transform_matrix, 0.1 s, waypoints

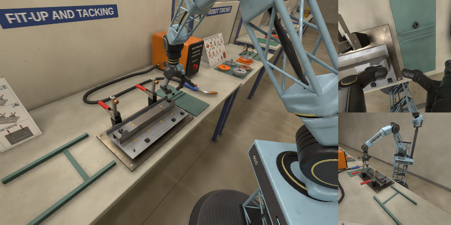R 496 -508 940, -8 -4 -100, -79 -61 9, 32, tips 0 -29 158, 30 124 157, 0 26 160, -30 123 159. Base. Camera 472 284 1433, 4 -77 -64, -99 -10 5
matrix: 0.608 -0.789 -0.085 0.496 -0.794 -0.607 -0.045 -0.508 -0.016 0.094 -0.995 0.940; gripper: 0.032; thumb: 0.000 -0.029 0.158; index: 0.030 0.124 0.157; middle: 0.000 0.026 0.160; ring: -0.030 0.123 0.159
base: 0.000 0.000 0.000

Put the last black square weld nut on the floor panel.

matrix: 0.598 -0.797 -0.083 0.496 -0.801 -0.596 -0.053 -0.609 -0.007 0.098 -0.995 0.880; index: 0.030 0.123 0.158; middle: 0.000 0.027 0.160; ring: -0.030 0.125 0.157
